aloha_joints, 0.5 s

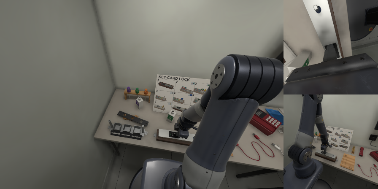R joints 4 33 123 1 23 -95, 342 -20 75, 1 0 -100, -100 -1 -1, 0. Torso joints 503. Base. Camera 19 167 768, 67 12 -73, 17 -98 0
[0.075, 0.581, 2.151, 0.010, 0.402, -1.661, 0.00, 0.503, 0.000, 0.000, 0.000]

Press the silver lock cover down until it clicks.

[0.074, 0.633, 2.150, 0.011, 0.352, -1.661, 0.01, 0.502, 0.000, 0.000, 0.000]
